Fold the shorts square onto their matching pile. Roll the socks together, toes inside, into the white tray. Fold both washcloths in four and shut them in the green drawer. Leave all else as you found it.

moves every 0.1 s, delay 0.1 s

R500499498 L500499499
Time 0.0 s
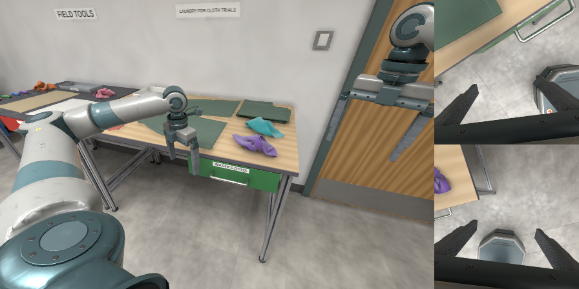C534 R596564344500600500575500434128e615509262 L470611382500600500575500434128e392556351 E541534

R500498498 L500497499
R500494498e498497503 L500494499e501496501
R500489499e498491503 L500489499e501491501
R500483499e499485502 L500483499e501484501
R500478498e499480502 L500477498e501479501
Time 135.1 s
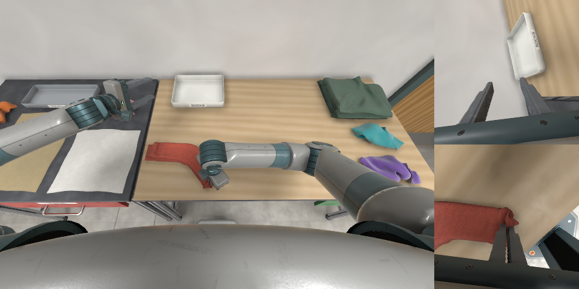C560 R498672308497600505556505417005e583622308 L439619387543535583482594470059e349583273 E500560

L524485493535518536500
L525486491535517536500
L525486489536515537500e508520495
L526488487536514537500e509522494
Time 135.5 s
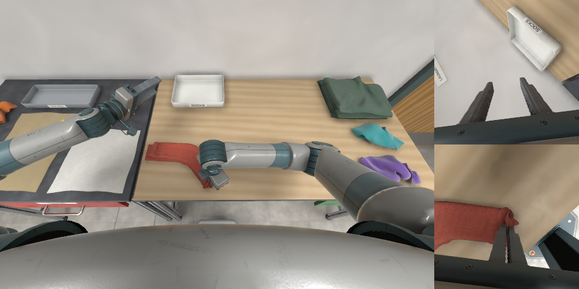C560 R498672308497600505556505417005e583622308 L447615385549519585442580516059e351589272 E500560

L526489484537513538500e509523492
L526490481537512538500e509522491
L527491480538511538500e509522491
L527493478538510537500e509521490
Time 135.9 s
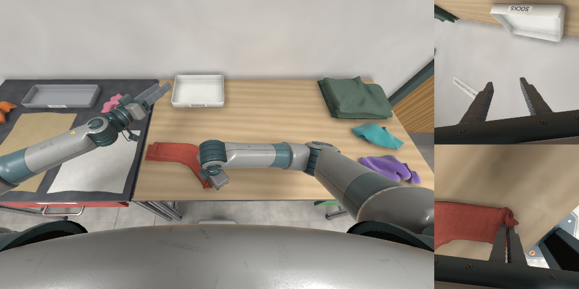C560 R498672308497600505556505417005e583622308 L456612379556506582421531552059e354596269 E500560

L527494476538509537500e509521490
L526497475538508537500e509520489
L525498474538506537500e510520488
L525500473538505537500e510520487
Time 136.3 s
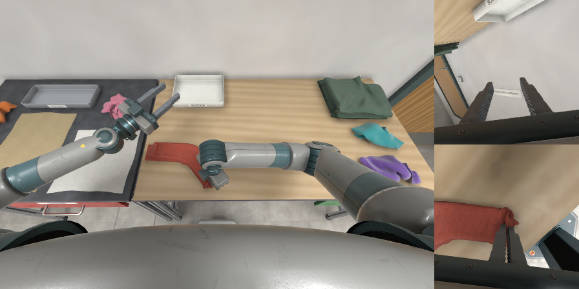C560 R498672308497600505556505417005e583622308 L464611371564496577426470560059e357602265 E500560

L525502472538505536500
L523503473538504535500e510519487
L522505473537503535500e510518487
L521507474537502534500e509517487
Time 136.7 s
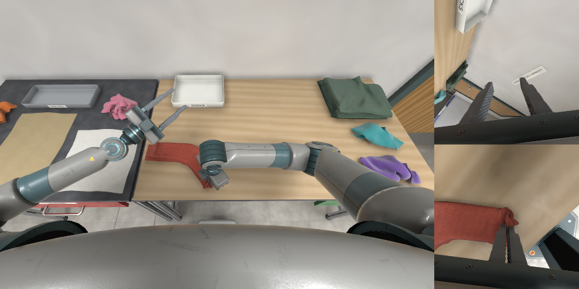C560 R498673308497600505556505417005e583622308 L472612362570491571452420537059e360608261 E500560

L520508474536502533500e509516487
L519509476536501532500e509515487
L517510477534501531500e508513487
L516511478533500531500
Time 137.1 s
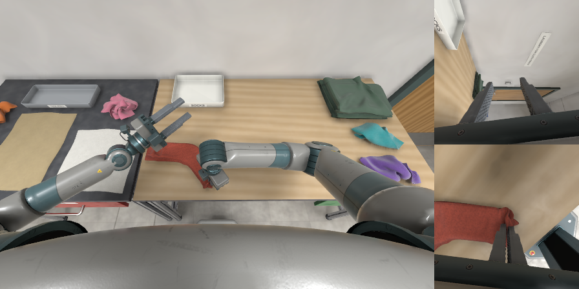C560 R498672308497600505556505417005e583622309 L478615354575490565488401498059e363614256 E500560

L514512479532500530500
L512512480532499529500
L511512482531499527500
L510512484529499526500
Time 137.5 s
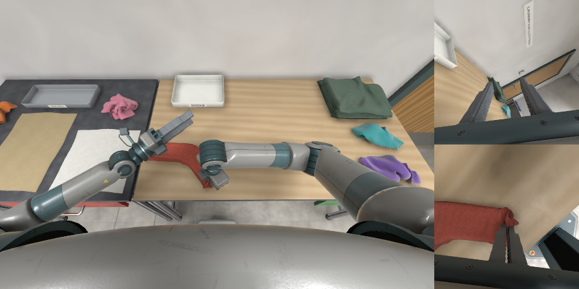C560 R498673308497600505556505417005e583622309 L482620348578492563522411461059e365617251 E500560

L509512485527499525500
L508512486526499524500
L507512487524499523500
L506511489523499521500
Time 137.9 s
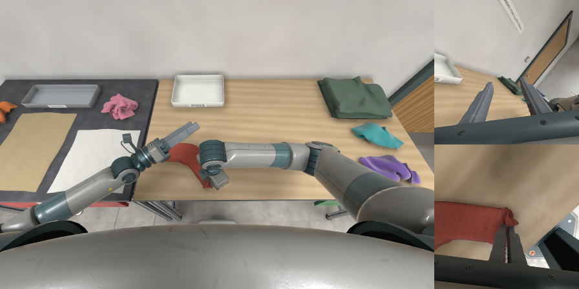C560 R498672308497600505556505417005e583622309 L484624343579494561545437437059e367620247 E500560

L504510490521499520500
L504510492519499518500
L503509492517499517500
L503508493516499515500
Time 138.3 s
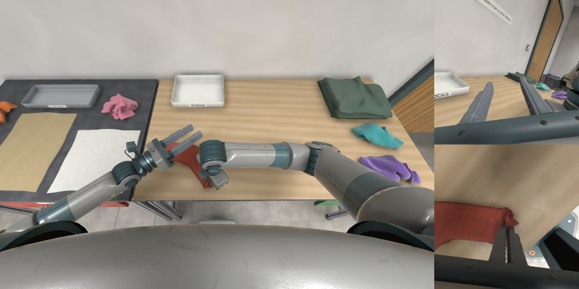C560 R498672308497600505556505417005e583622309 L485628340579497561557465425059e368622243 E500560

L502506494515499514500
L502506495513499512500
L502505496511499510500
L502504497509499508500
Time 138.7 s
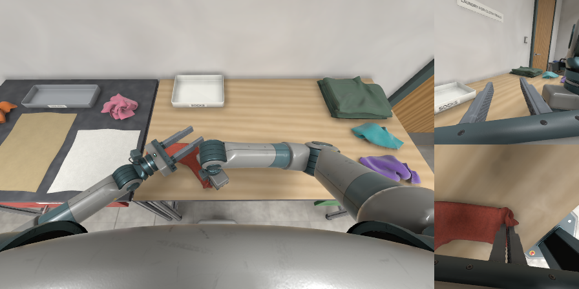C560 R498672308497600505556505417005e583622309 L486630339579499562561487422059e369623241 E500560

L501503497507499507500
L501502497505499505500
hold
L501500499501500502500
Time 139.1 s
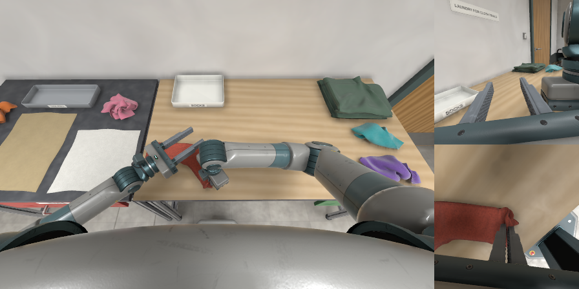C560 R498672308497600505556505417005e583622309 L486631338578500563563496422059e370624239 E500560

hold
hold
L501500499
hold
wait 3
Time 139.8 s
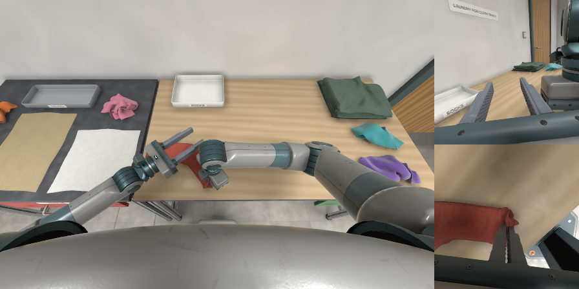C560 R498672308497600505556505417005e582622309 L486632338578500563562497422059e370624239 E500560

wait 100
R501499500
R501496501499500500500
R501490503
R501484504498500499500
R501478505 L502499499
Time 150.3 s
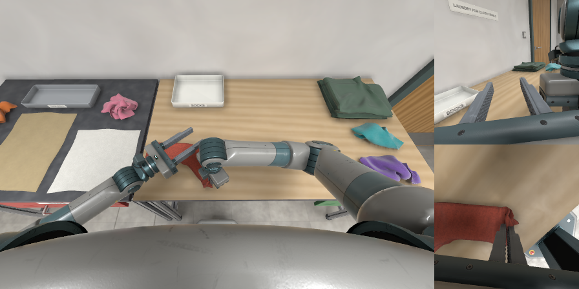C560 R498670309497600503556504417005e582621310 L486632338578500563562497422059e370624239 E500560

R501475506498499498500e493486516
R501472507498499498500e494478522
R501471508498499498500e496470528
R501471508498499499500e498465530
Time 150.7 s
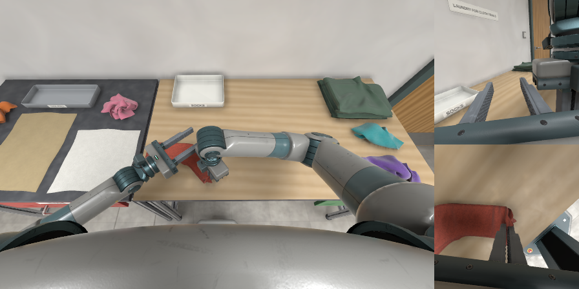C560 R498660312500600501556501417005e580615316 L486632338578500563562497422059e370624239 E500560

R501472510e500464529
R501472513499499500500e501466525
R501471517499498500500e502464524
R501470523e503459525
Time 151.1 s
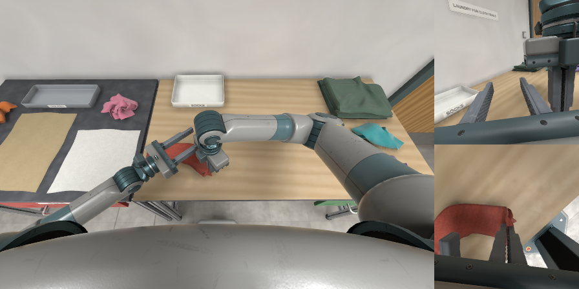C560 R498652316500600500557500418005e580603325 L486632338578500563562497422059e370624239 E500560

R501468529499498500500e503458524
R501466534499498500500e504452524
R501465537500498500500e504452522
R501466539500498500500
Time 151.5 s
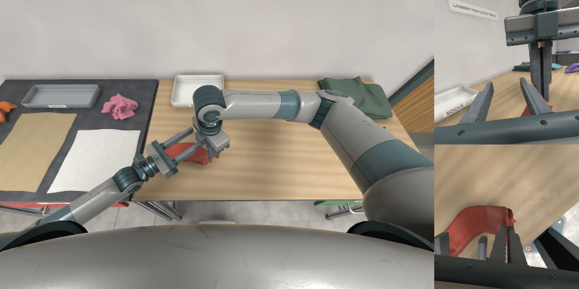C560 R498641327500600499559499420005e581587334 L486632338578500563562497422059e370624239 E500560

R500468539500498500500
R500471536500498500500
R500475532501498500500
R500481525501498500500e500478507
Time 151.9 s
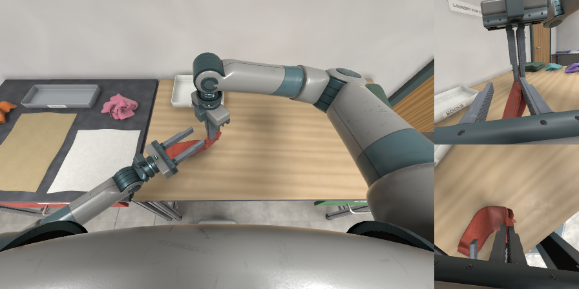C560 R498631340500600499561499421005e581577337 L486632338578500563562497422059e370624239 E500560

R500487518e500480506
R499492510e500482505
R499496505e500486504
R498498502e498490503
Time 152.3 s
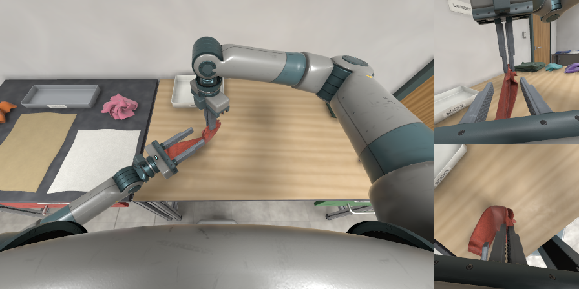C560 R497628345500600500562500422005e581571339 L486632338578500563562497422059e370624239 E500560

R497499501
R495499501
R495500500
R493500498
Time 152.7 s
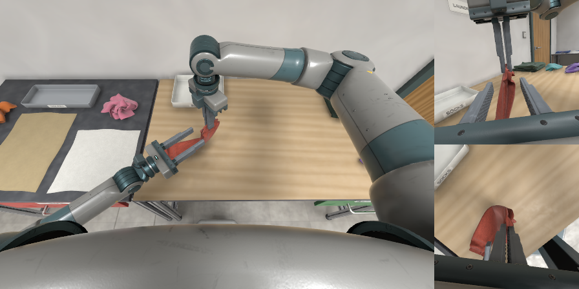C560 R496627345500600500562500422005e580570340 L486632338578500563562497422059e370624239 E500560

R492499496
R490499492
R488499490
R486499487
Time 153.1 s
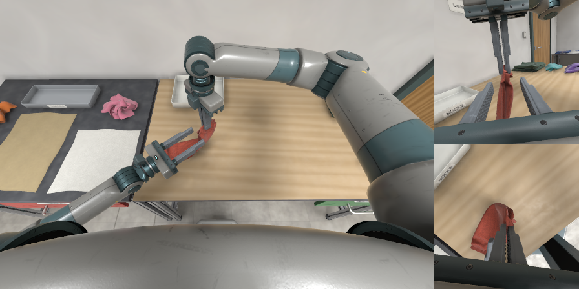C560 R492627343500600500562500422005e576570340 L486632338578500563562497422059e370624239 E500560

R485499486
R484499485
R485499485
R486499485
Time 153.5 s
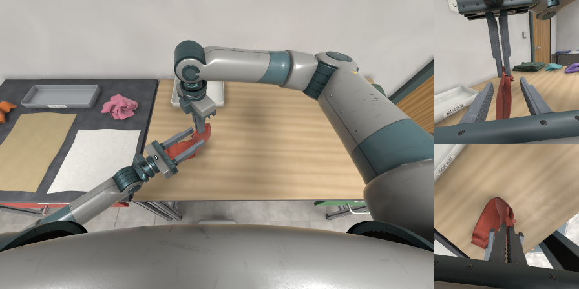C560 R487627339500600500562500422005e570571341 L486632338578500563562497422059e371624239 E500560

R489499487
R491499490
R494499492
hold
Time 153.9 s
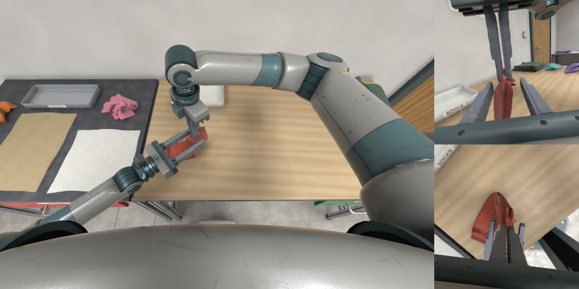C560 R483627335500600500562500422005e567571341 L486632338578500563562497422059e371624239 E500560

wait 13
R501499498
hold
hold
hold
hold
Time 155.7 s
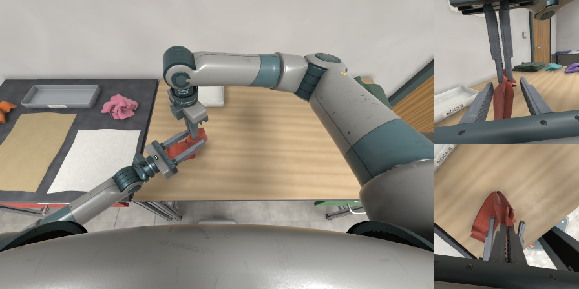C560 R483627335500600500562500422005e566571341 L486632338578500563562497422059e371624239 E500560

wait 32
R501498499
hold
R501497499
hold
hold
hold
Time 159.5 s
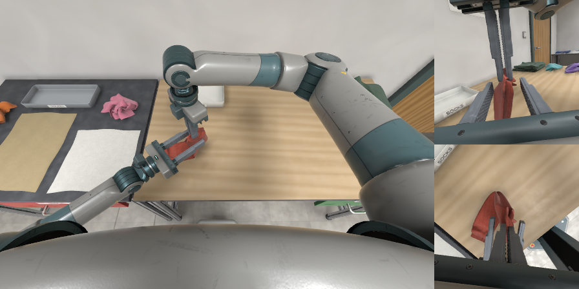C560 R483627335500600500562500422005e566571341 L486632338578500563562497422059e371624239 E500560

hold
L501499499501500500460
L501499499501500500460
L501500499500500500460
L501499499500500500479
R501499499
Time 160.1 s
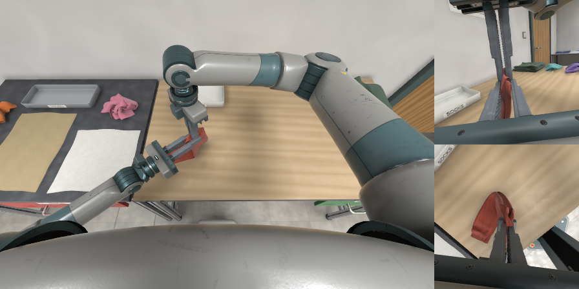C560 R482627335500600500562500422005e566571341 L486632338578500562562497422005e371624239 E500560

hold
hold
hold
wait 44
R501499499500500500510
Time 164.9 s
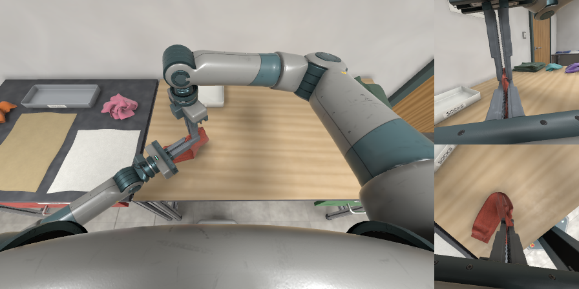C560 R482627335500600500562500422005e566571341 L486632338578500563563497422005e371624239 E500560

R501499499500500500505
hold
hold
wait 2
R501499499500500500516
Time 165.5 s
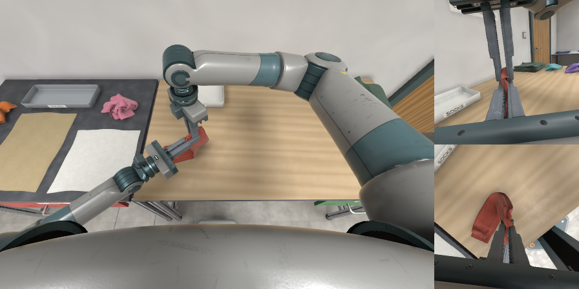C560 R482627335500600500562500422010e566571341 L486632338578500562562497422006e371624239 E500560

R501498499
hold
hold
R502497499500500500513
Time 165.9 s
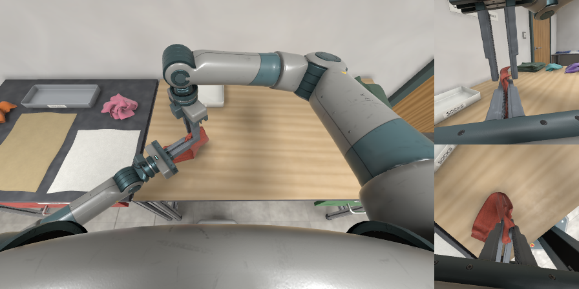C560 R482627335500600499562499422026e566571341 L486632338578500563562497422006e371624239 E500560

R504495501
R508492504500500500514
R512488507
R516484511500500501514
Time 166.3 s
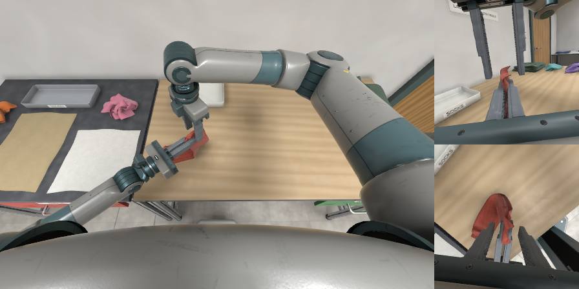C560 R484624336500600499562499422053e568570341 L486632338578500563562497422006e371624239 E500560

R518481513
R521479515500500500513e520477503
R522478516e522466504
R523477516501500500511e521466503
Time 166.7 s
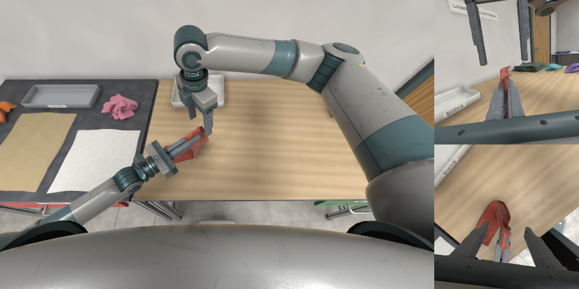C560 R492617342500600500562500422090e575563342 L486632338578500563562497422006e371624239 E500560

R522477516
R521478515500500500507
R519480514
R516485511
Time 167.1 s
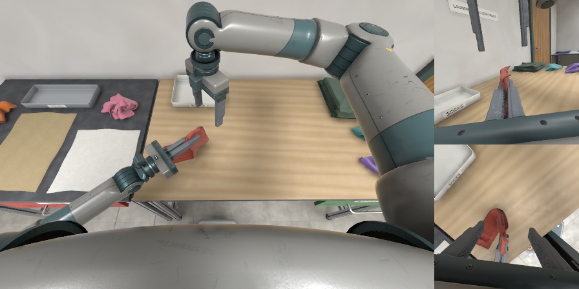C560 R498610347500600500562500422098e581555342 L486631338578500562562497422006e370624239 E500560

R512489508
R508492504
hold
R502498500500500500503
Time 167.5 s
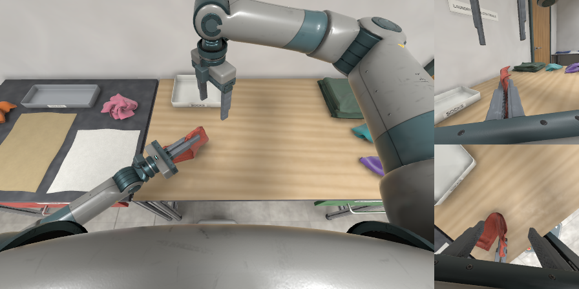C560 R501608349500600500562500422098e584553342 L486631338578500563562497422006e370624239 E500560

hold
hold
hold
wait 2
L501499499493500495500
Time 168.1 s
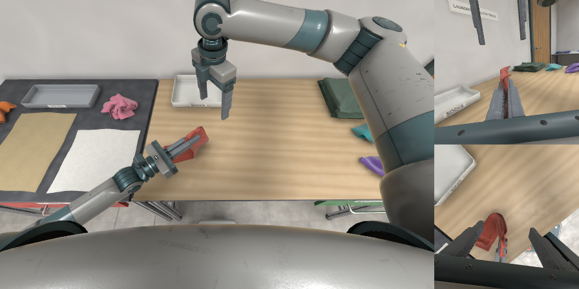C560 R501608350500600499562499422101e584553342 L486631338578500563562496422006e370624239 E500560

L501499499485500488500
L501499499475500479500
L501500499467500473500
L501500499462500469500
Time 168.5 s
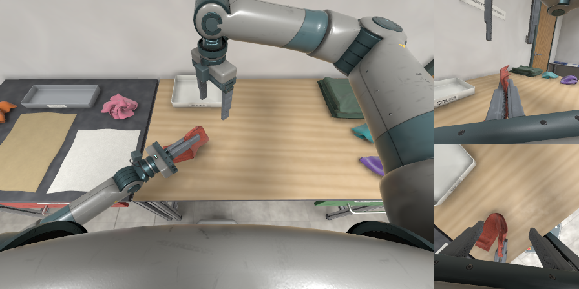C560 R501608350500600499562499422101e584553342 L486631338578500563557458429005e370624239 E500560

L501499499460500468500
L501499499459500467500
L501499499459500467500
L501499499459500467500
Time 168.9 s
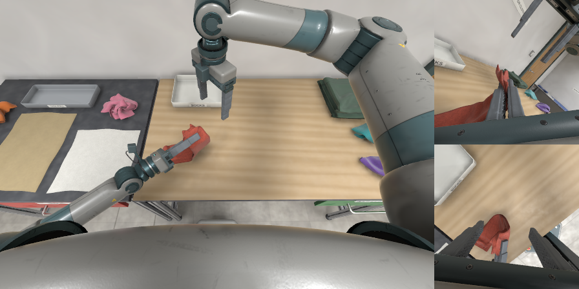C560 R501608350500600499562499422101e584553342 L486632338578500563535417456005e370624239 E500560

L501499499460500467500
L501499499460500467500
L501499499459500467500
L501499499459500467500
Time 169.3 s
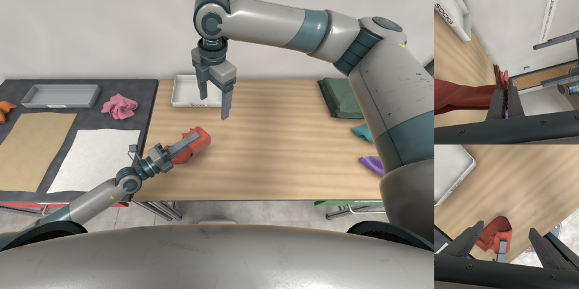C560 R501608350500600499562499422101e584553342 L486632338578500562498400503005e370623239 E500560

L501498499459500466500
L501498499460499466500
L501499499460499468500e495494509
L501500499464500471500e509507491
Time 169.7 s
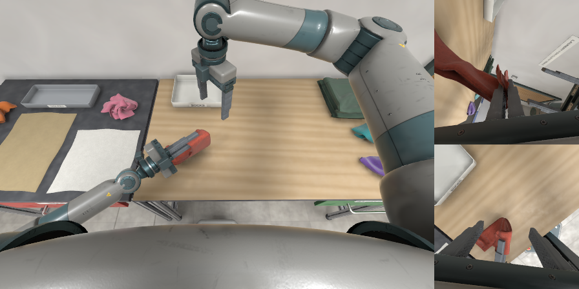C560 R501608350500600499562499422101e584553342 L486632338578500563461421548005e369622241 E500560

L501499499469500475500e514512485
L501499498472500476500e512511487
L501499498469500474500
L501499499464500471500
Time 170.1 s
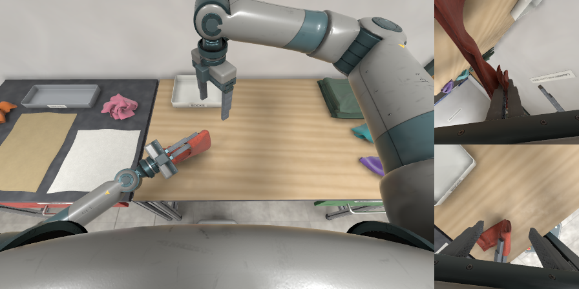C560 R501608350500600499562499422101e584553342 L486632338578500563443458571005e372625237 E500560

L501499500461500468500
L501499500460500468500
L501499499460500467500
L501499499460500467500
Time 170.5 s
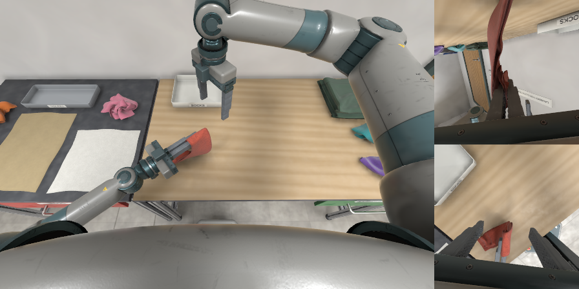C560 R501608350500600499562499422101e584553342 L486632338578500562438517577005e371624238 E500560

L501499499459500467500
L501499499459499467500
L500499499459499467500
L501499499459500467500
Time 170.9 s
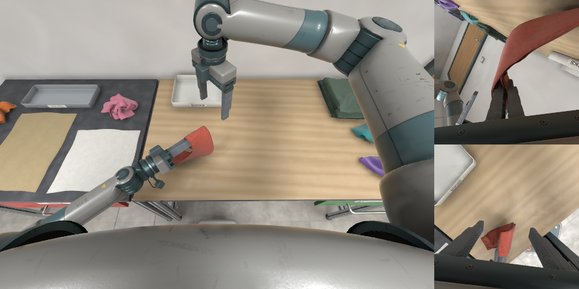C560 R501608350500600499562499422101e584553342 L486632338578500563460577549005e371624238 E500560

L501499499460500467500
L501499499460500467500
L501499499466500472500
L501499499473500478500
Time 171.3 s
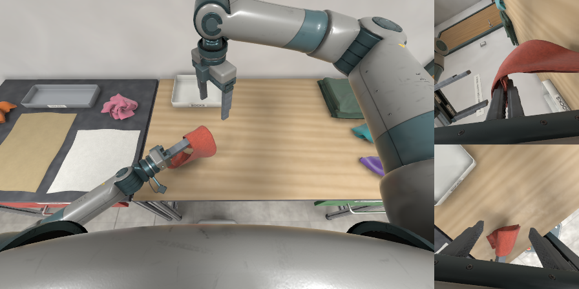C560 R501608350500600499562499422101e584553342 L486632338578500563490599513005e371624238 E500560

L501499499483500486500
hold
hold
hold
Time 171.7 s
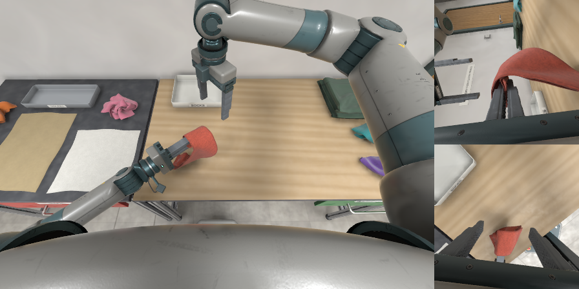C560 R501608350500600499562499422101e584553342 L486631338578500563502600498005e371624238 E500560

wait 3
L501499499494500495500
L501499499487500489500
L501500499477500482500
L501500499470500476500
